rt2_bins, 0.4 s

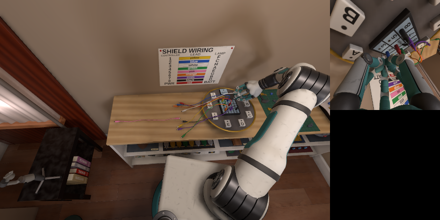R 652 -164 121, 1 58 -81, -7 81 58, 6, tips 0 -11 142, 10 -4 142, 7 8 142, -7 8 143, -10 -3 142. Base. Camera 12 196 865, 52 9 -85, 16 -99 0

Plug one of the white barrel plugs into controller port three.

0 129 128 119 122 129 128 241 128 128 128 128 128 128 128 128 128 128 128 128 128 128 128 128 128 128
